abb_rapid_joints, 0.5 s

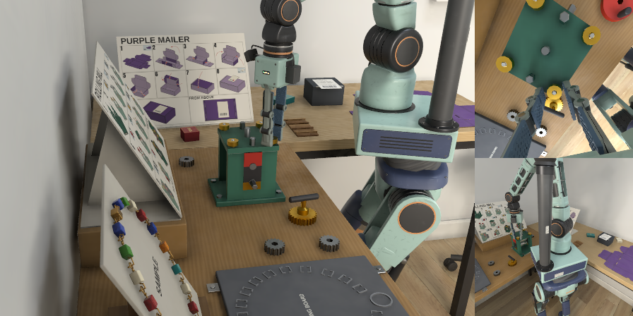R joints -35 7 4 132 0 40 62, 293 212 174, 1 1 -100, -38 -92 -2, 34. Torso joints 389. Base. Camera 193 1386 633, 14 -90 -41, -99 -16 3
MoveAbsJ [-34.7,7.2,4.2,132.0,-0.5,39.9,61.7], vmax, fine, tool0;
g_MoveTo 34.5;
Set_torso [388.6];
Set_base [0.0,0.0,0.0];

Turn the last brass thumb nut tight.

MoveAbsJ [-28.2,7.6,10.7,131.6,-1.4,40.5,0.4], vmax, fine, tool0;
